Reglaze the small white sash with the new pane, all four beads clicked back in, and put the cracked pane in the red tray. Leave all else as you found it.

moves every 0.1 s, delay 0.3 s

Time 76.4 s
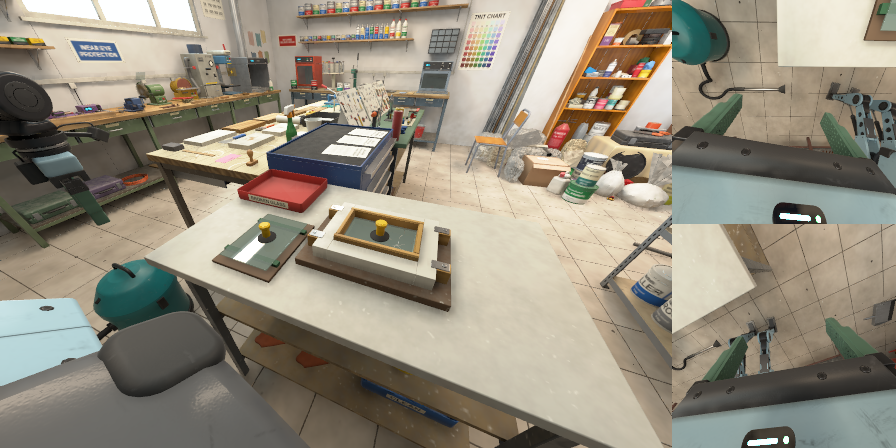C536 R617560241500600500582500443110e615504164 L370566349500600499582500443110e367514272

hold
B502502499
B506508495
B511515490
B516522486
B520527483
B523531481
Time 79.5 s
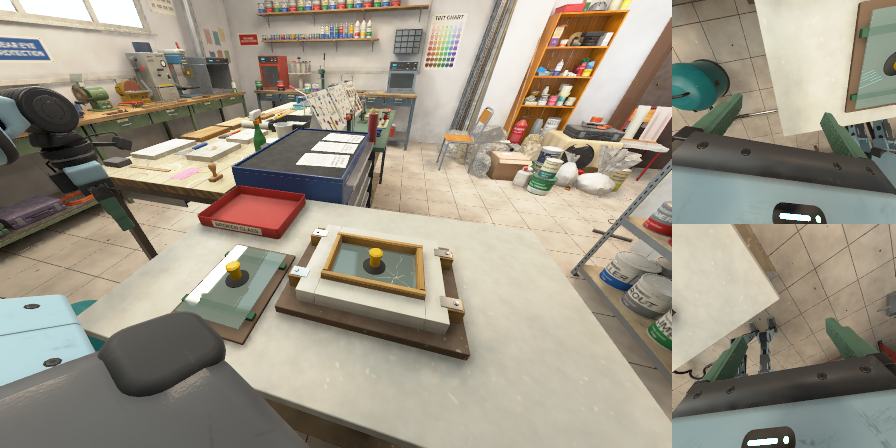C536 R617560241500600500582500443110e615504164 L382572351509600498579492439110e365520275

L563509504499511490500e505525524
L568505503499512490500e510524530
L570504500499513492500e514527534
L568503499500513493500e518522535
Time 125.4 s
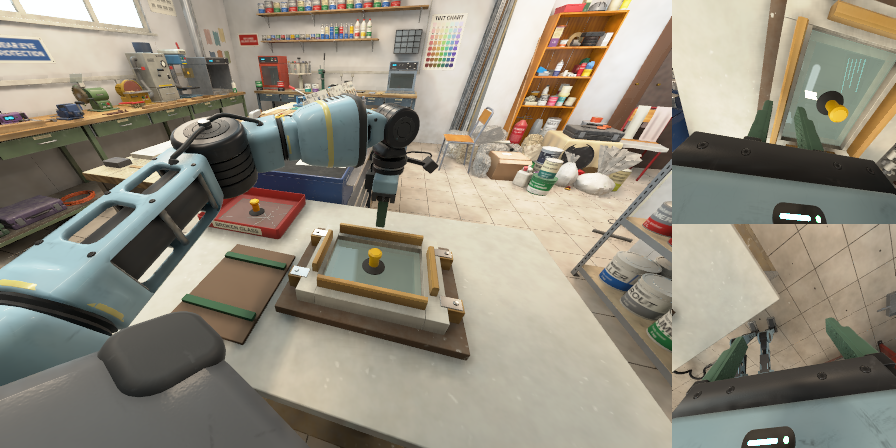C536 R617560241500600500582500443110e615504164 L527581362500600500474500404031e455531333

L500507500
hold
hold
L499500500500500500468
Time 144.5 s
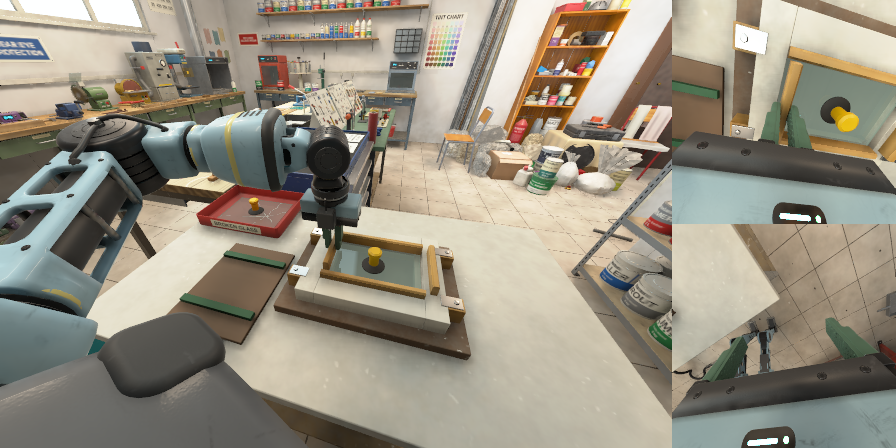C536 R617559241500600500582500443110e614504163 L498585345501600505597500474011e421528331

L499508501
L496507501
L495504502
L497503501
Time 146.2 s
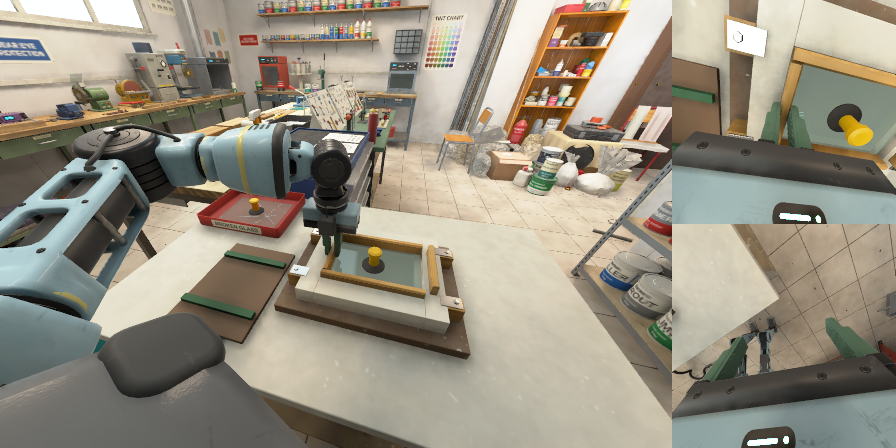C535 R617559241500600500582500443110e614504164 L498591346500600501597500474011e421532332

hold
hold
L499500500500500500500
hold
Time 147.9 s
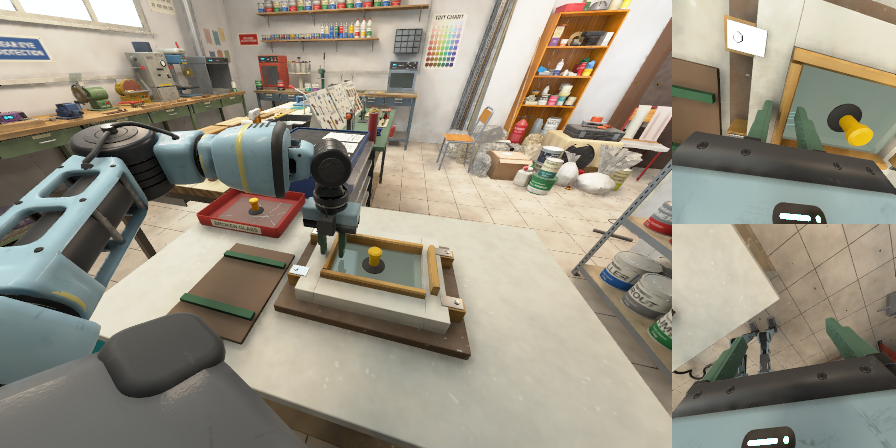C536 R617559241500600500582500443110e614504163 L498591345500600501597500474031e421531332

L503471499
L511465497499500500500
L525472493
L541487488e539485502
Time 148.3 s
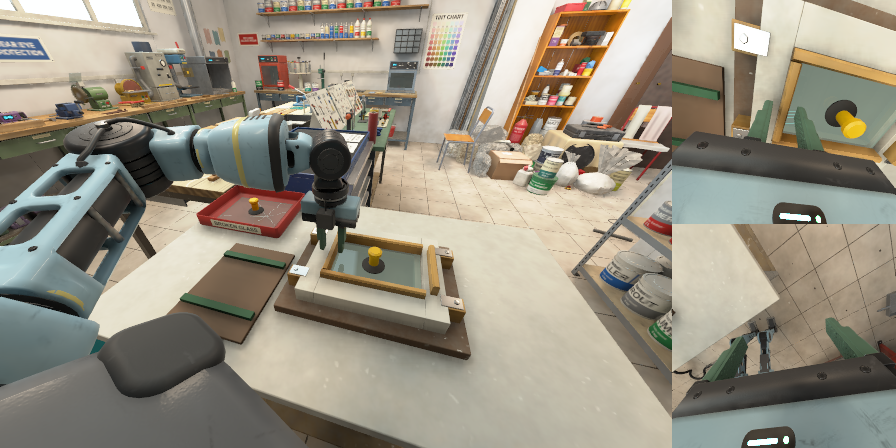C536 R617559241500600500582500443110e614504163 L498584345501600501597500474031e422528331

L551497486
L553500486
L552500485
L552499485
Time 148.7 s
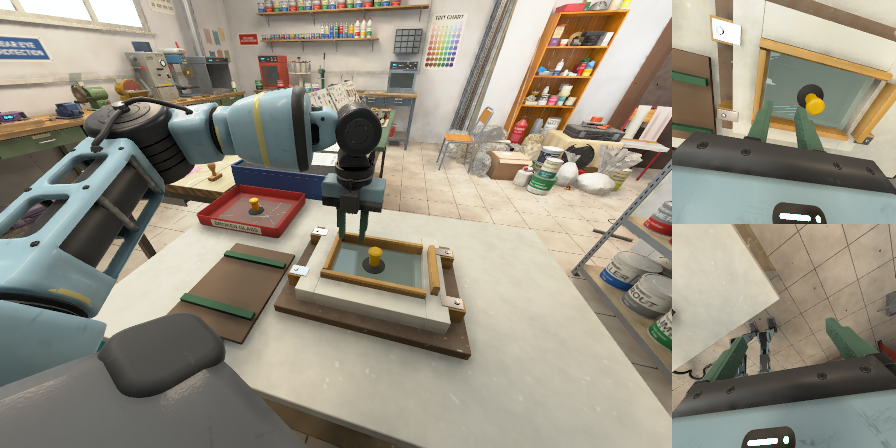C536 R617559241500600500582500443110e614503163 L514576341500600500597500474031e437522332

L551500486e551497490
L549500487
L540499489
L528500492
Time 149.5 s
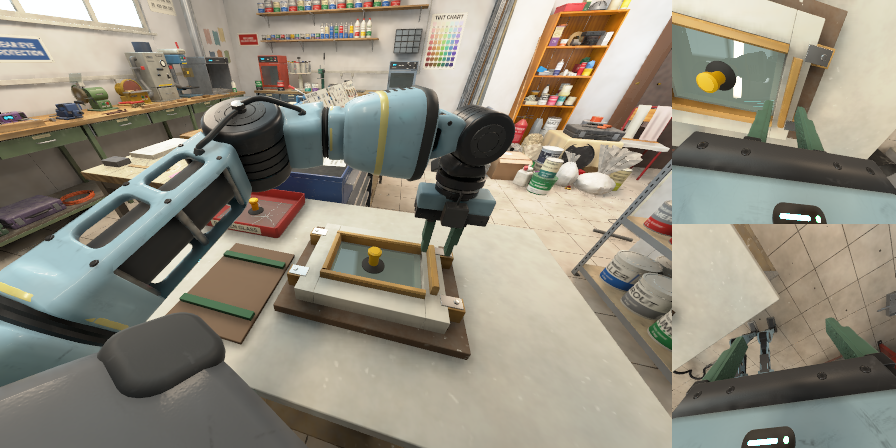C536 R617559241500600500582500443110e614503163 L549576331500600500597500474031e471522326

L500499500
hold
hold
L500501500
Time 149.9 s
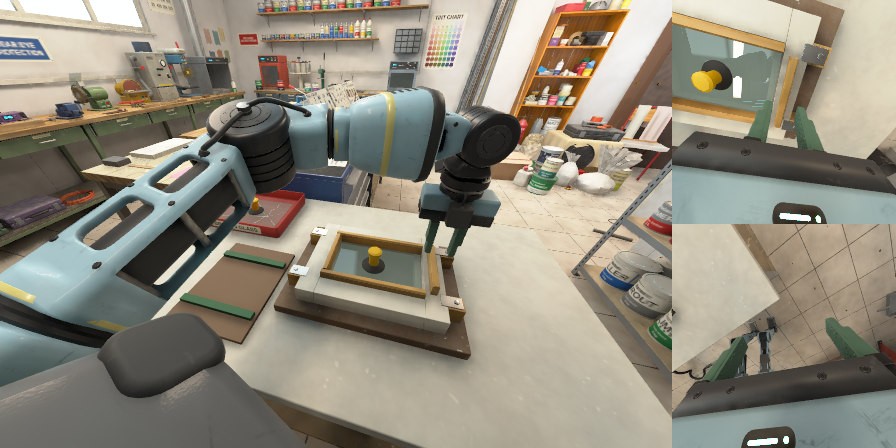C536 R617559241500600500582500443110e614503163 L550576331500600500597500474031e473523325

L500507500
L500514501
L501519501
L501521501e499508502
L500518500e499504501
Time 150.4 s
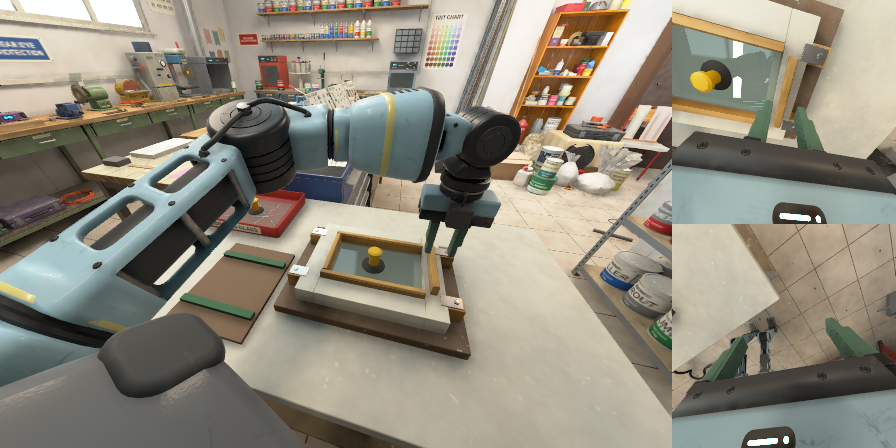C536 R617559241500600500582500443110e614504163 L550577331500600500597500474031e473523325

L500513500e499504501
L500507500
hold
hold
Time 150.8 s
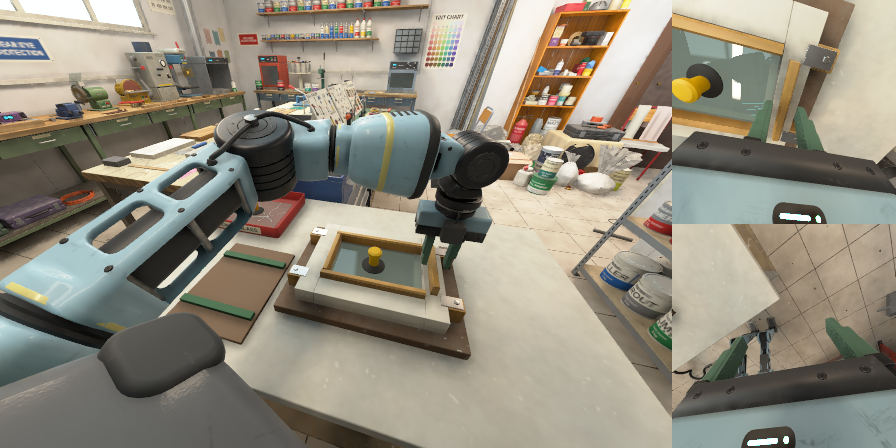C536 R617559241500600500582500443110e614503163 L551585331500600500597500474031e473526326

L500500500500500500468
hold
hold
hold
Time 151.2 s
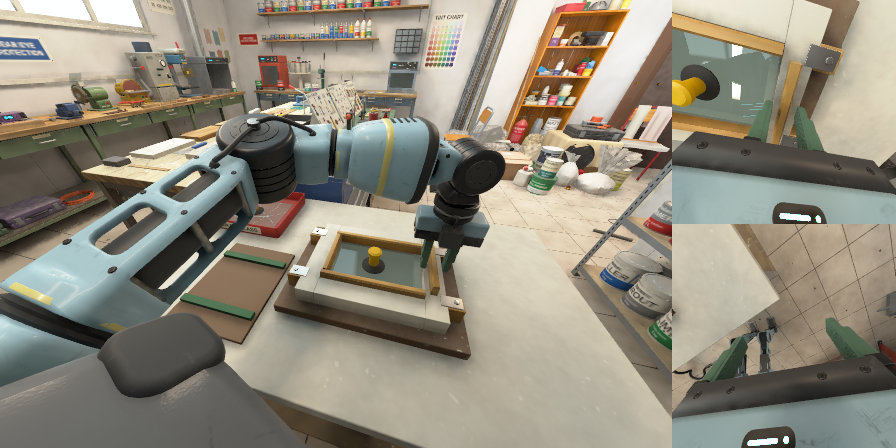C536 R617559241500600500582500443110e614504163 L551587331500600500597500474031e474527326

L500498500501500499500
L499491500502500499500
L498485501503500499500
L494485502504500499500
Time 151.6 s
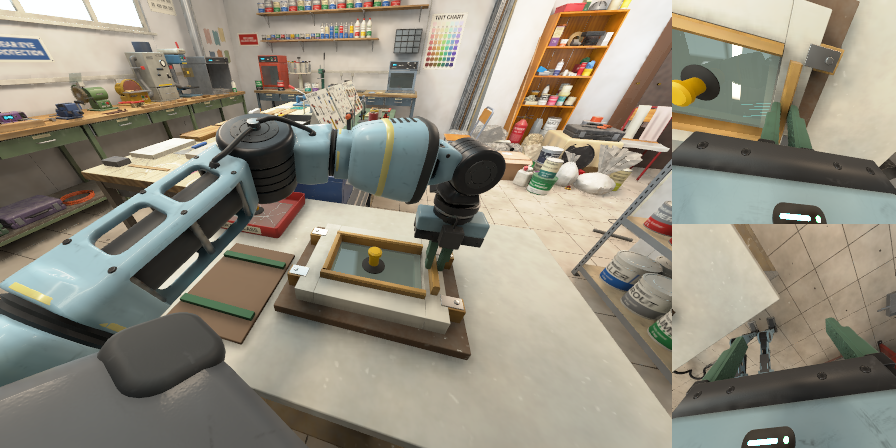C536 R617559241500600500582500443110e614504163 L551587331500600500597500474011e473527326

L490489504505500499500
L487495505
L486500505502500500500
L491503503
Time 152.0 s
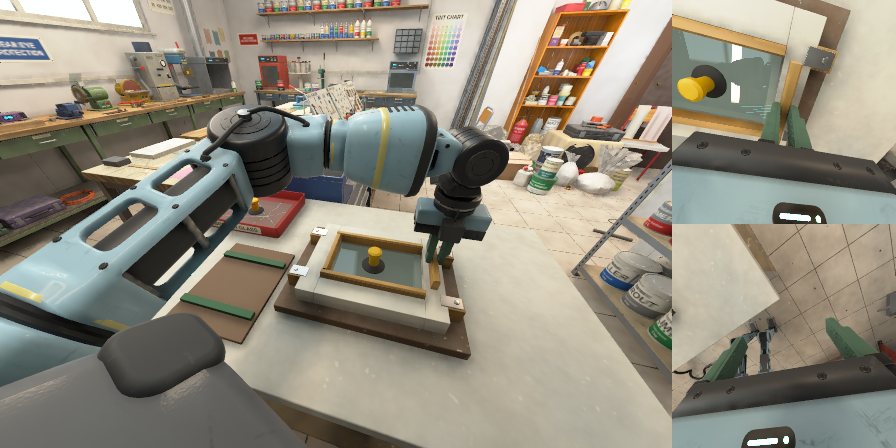C536 R617559241500600500582500443110e614504163 L549582332502600504597500474011e471524327

L497506501500500500500
L500507500
L500505500
L500503498
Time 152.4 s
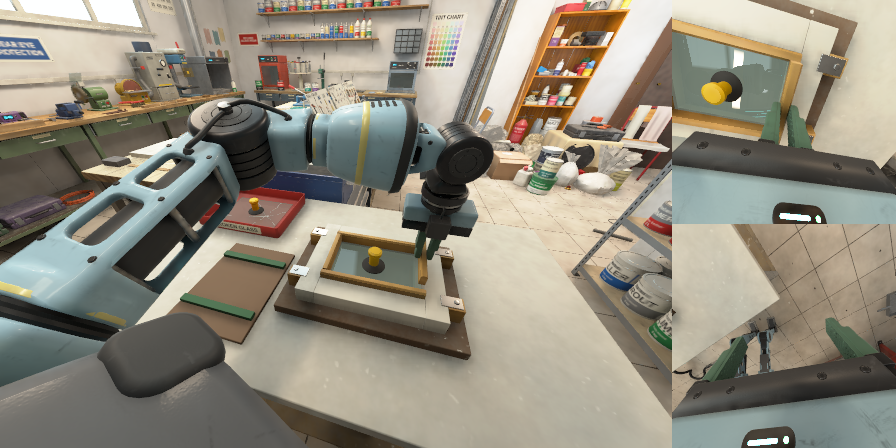C536 R617559241500600500582500443110e614504163 L544581334502600508597500474011e466523328

L499501497
L499500497
L500500498
L500502499498500501500
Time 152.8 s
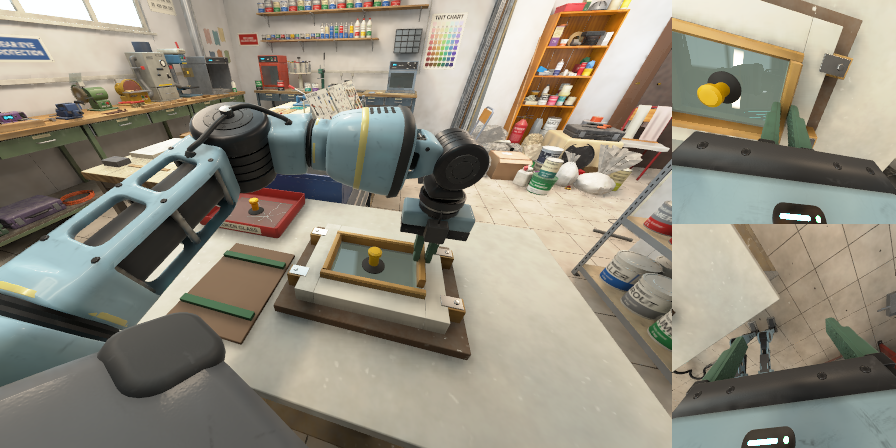C536 R617559241500600500582500443110e614504163 L544583333502600508597500474011e466524328

L500503499495500501500
L500506500494500501500
L501508501495500501500
L501509501
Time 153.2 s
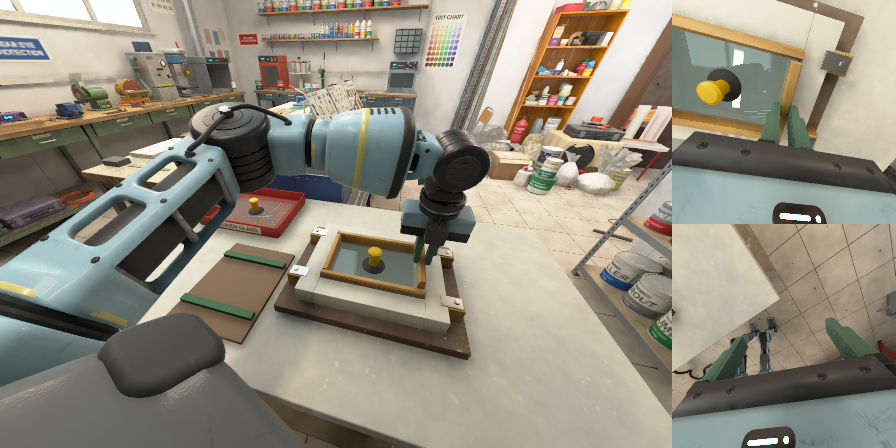C536 R617559241500600500582500443110e614504163 L544584333502600507597500474011e466524328

L501507500e502502500
L503506500e505498498
L505504499e505499498
L503503499e505501499
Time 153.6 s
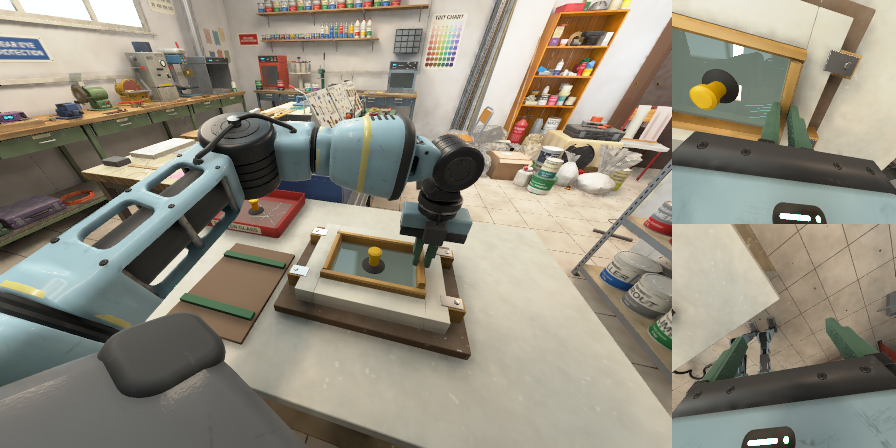C536 R617559241500600500582500443110e614504163 L544587333500600500597500474011e467527329

L501502500e501503501
Le500502501
hold
hold
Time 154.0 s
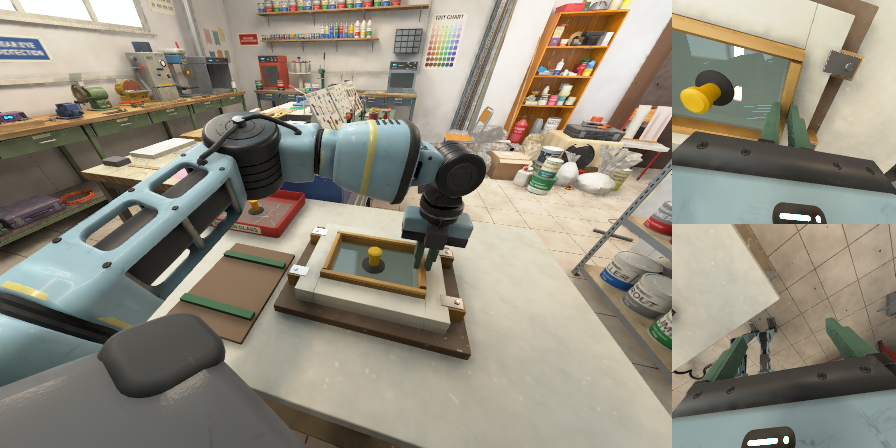C536 R617559241500600500582500443110e614503163 L545588333499600501597501474011e469527328

hold
L501504500
L501508500
L501510500
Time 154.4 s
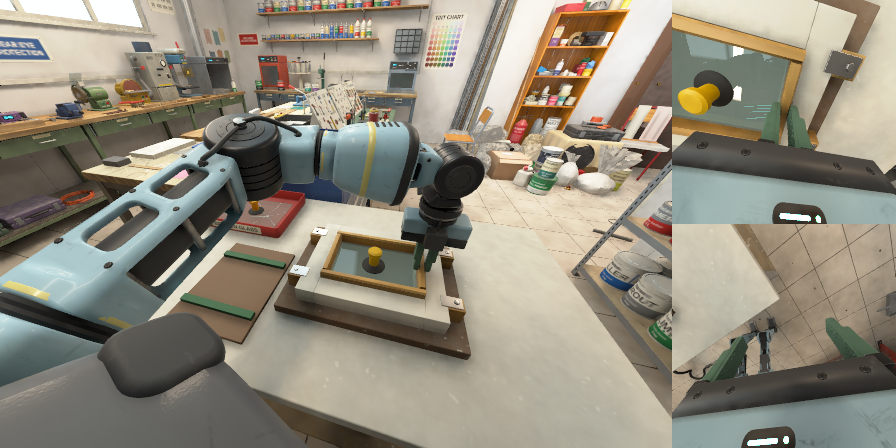C536 R617559241500600500582500443110e614504163 L545589333500600500597500474011e468528329

L501513500
L501514500
L501512500
L501506500
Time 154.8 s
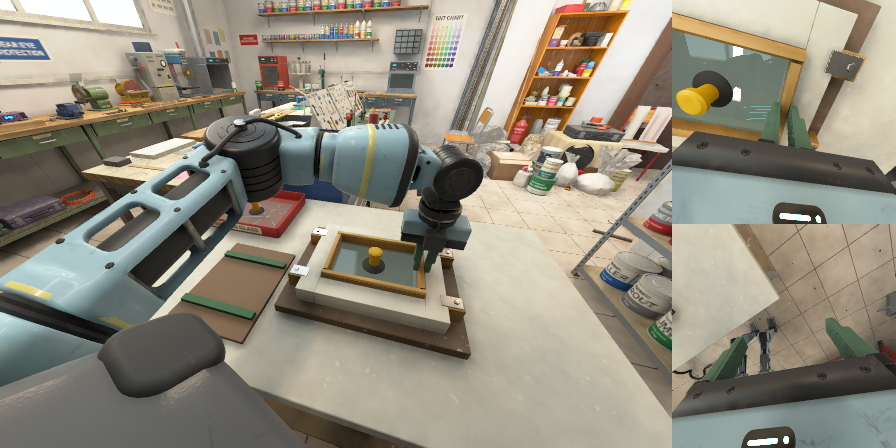C536 R617559241500600500582500443110e615504164 L545590333501600501597500474011e469528329

L501500500
L501498500
hold
hold
hold
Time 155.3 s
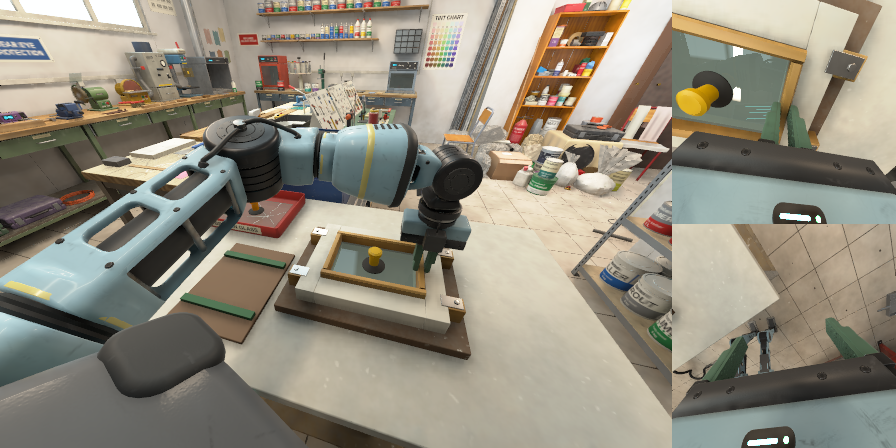C536 R617559241500600500582500443110e614504163 L545590333500600501597500474011e468528329

L500500500
hold
hold
hold
L500500500500500500520
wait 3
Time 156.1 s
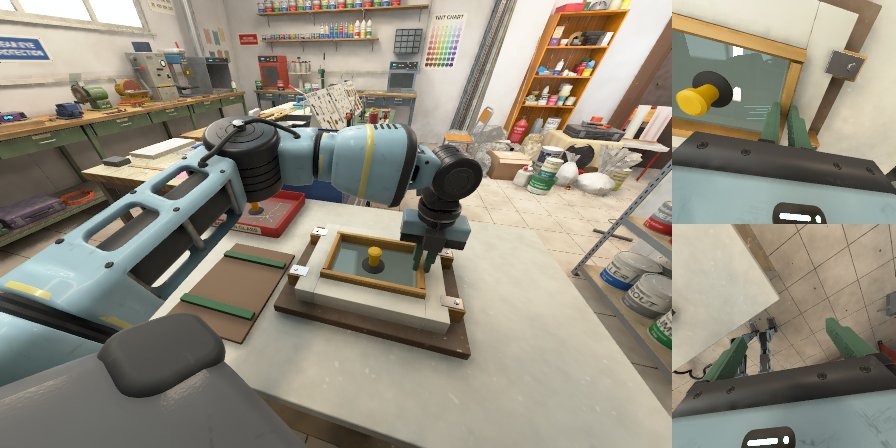C536 R617559241500600500582500443110e614504163 L545590333500600501597500474012e468528329

L500499500
L500491500
L501479500499500500538
L497468499
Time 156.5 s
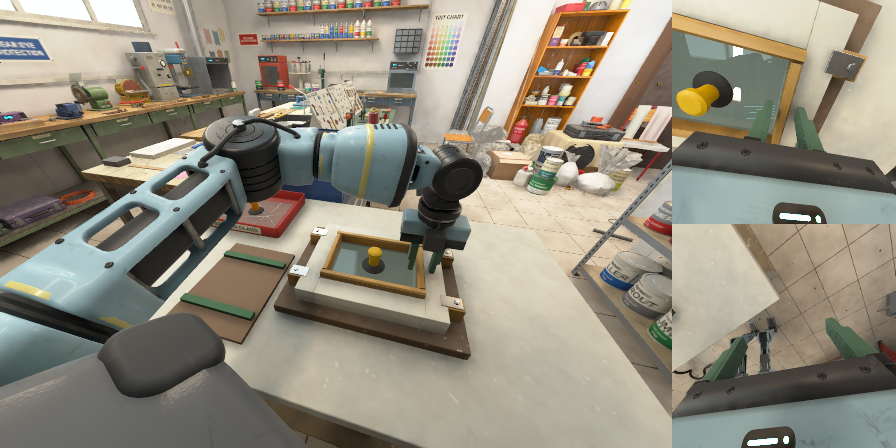C536 R617559241500600500582500443110e614504163 L545590333500600501597500474031e468528329

L490463497
L475465495e476479501
L460473492
L454478491
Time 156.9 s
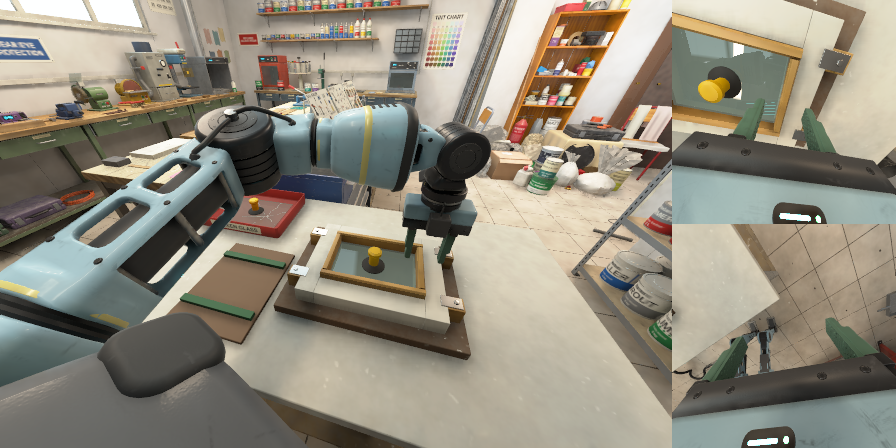C536 R617559241500600500582500443110e614504163 L544579333501600500597499474060e467525328

L455480491
L464485492500500501500
L475490494
L487495497
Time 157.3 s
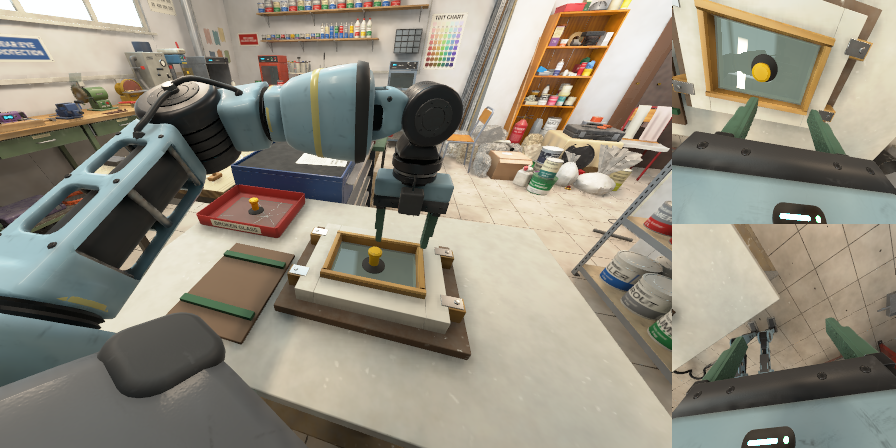C536 R617559241500600500582500443110e614504163 L527567329501600500597499474069e452518329

hold
hold
hold
L500500500
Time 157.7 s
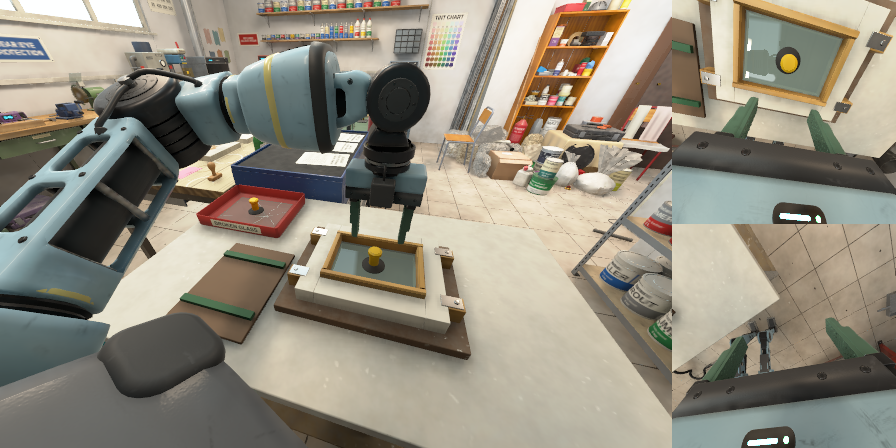C536 R617559241500600500582500443110e614504163 L518563327500600500597500474069e441516330

hold
hold
hold
hold
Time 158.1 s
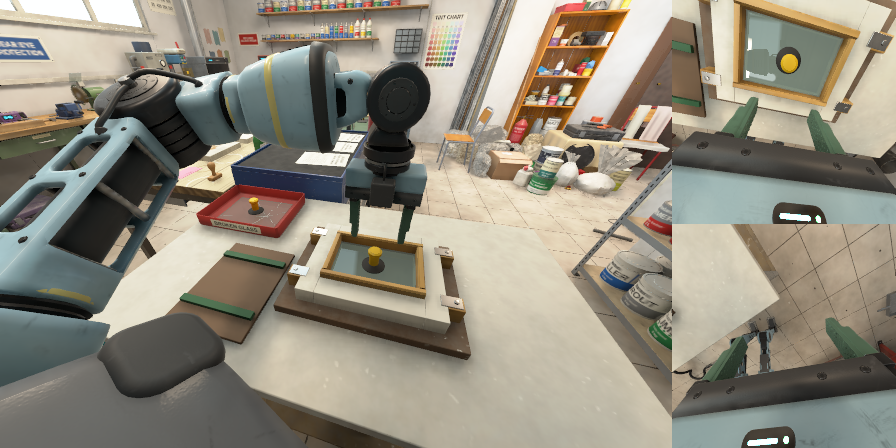C536 R617559241500600500582500443110e614503163 L518563327500600500597500474069e441516330

hold
hold
hold
hold
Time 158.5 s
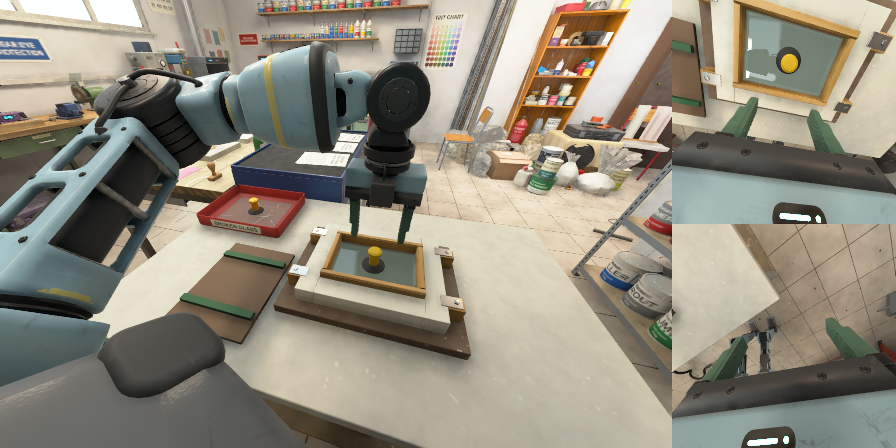C536 R617559241500600500582500443110e614503163 L518563327500600500597500474069e441516330

done
